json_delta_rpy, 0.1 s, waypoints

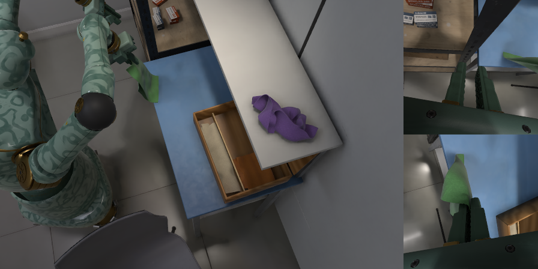R 531 6 202, 39 -4 -92, 91 -11 40, 3. L 546 208 203, 55 -24 -80, -34 -94 5, 14. Base. Camera 437 -703 1144, 18 35 -92, 89 -45 0

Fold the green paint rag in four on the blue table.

{"right": {"position": {"x": -2.1, "y": 0.5, "z": 11.5}, "rotation": {"roll": 0.1, "pitch": 0.4, "yaw": -0.1}, "grip": 0.01}, "left": {"position": {"x": -0.2, "y": -0.1, "z": 0.2}}, "base": {"forward": -0.2, "left": 0.0, "turn_left": 0.0}}
